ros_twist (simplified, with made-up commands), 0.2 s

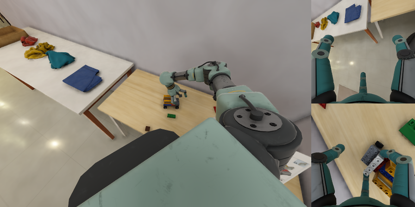R 429 -466 90, -26 -42 -87, 46 74 -49, 89, tips 0 -57 146, 37 34 145, -37 33 145. L 347 465 496, 66 -35 -66, -56 -82 -12, 142, tips 0 82 147, 71 -41 147, -71 -41 147. Base. Head -32 55. Camera 85 -37 756, 49 -30 -82, -53 -85 0

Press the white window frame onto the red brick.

right_twist: {linear: {x: 0.000, y: 0.000, z: 0.000}, angular: {x: 0.00, y: 0.00, z: 0.00}}
right_gripper: {position: 0.073}
right_thumb: {thumb_x: 0.000, thumb_y: 0.000, thumb_z: 0.000}
right_index: {index_x: 0.018, index_y: -0.005, index_z: 0.006}
right_middle: {middle_x: -0.021, middle_y: 0.000, middle_z: 0.005}
left_twist: {linear: {x: 0.000, y: 0.000, z: 0.000}, angular: {x: 0.00, y: 0.00, z: 0.00}}
left_gripper: {position: 0.142}
left_thumb: {thumb_x: 0.000, thumb_y: 0.000, thumb_z: 0.000}
left_index: {index_x: 0.000, index_y: 0.000, index_z: 0.000}
left_middle: {middle_x: 0.000, middle_y: 0.000, middle_z: 0.000}
cmd_vel: {linear: {x: 0.000, y: 0.000}, angular: {z: 0.00}}
head: {pan: 0.00, tilt: 0.00}
